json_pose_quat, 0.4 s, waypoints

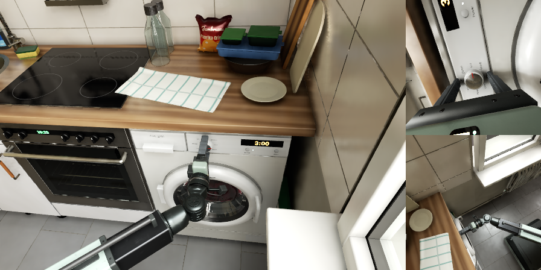R 739 -492 783, 100 1 1, 1 0 -100, 76. Camera 40 -630 1510, 72 15 -68, 14 -99 -7
{"arm": {"position": [0.739, -0.492, 0.783], "rotation": [0.505, -0.498, 0.498, -0.499], "gripper": 0.076}}

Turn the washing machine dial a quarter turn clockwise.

{"arm": {"position": [0.676, -0.492, 0.783], "rotation": [0.504, -0.499, 0.498, -0.499]}}
